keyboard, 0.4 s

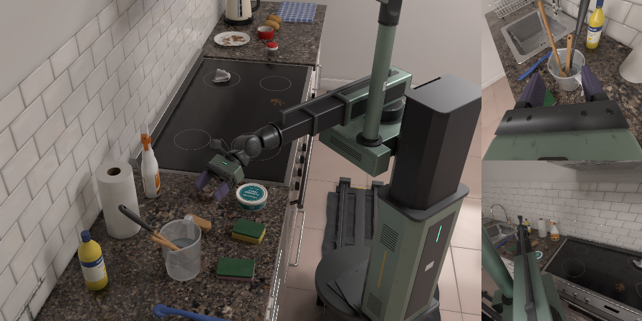R -102 970 1188, -63 34 -70, -75 0 67, 62. Base. Camera 1206, -1 59 81, 100 1 0

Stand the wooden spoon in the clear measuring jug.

esc
